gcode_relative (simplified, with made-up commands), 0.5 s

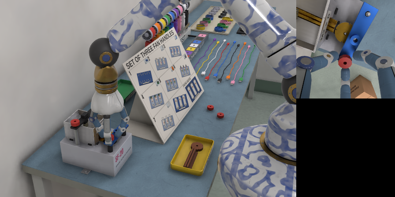R 537 75 132, 0 -1 -100, -99 11 0, 31, tips 0 -23 147, 21 12 147, -20 11 147. Base. Camera 122 797 714, 33 -81 -49, -92 -38 0

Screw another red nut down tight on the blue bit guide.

G91 G1 X-0.6 Y0.5 Z-0.3 A0.0 B0.0 C0.0 S7.2
M100 (thumb) 0.0 6.4 -1.3
M100 (index) -7.2 -4.1 -0.9
M100 (middle) 5.8 -3.8 -1.5
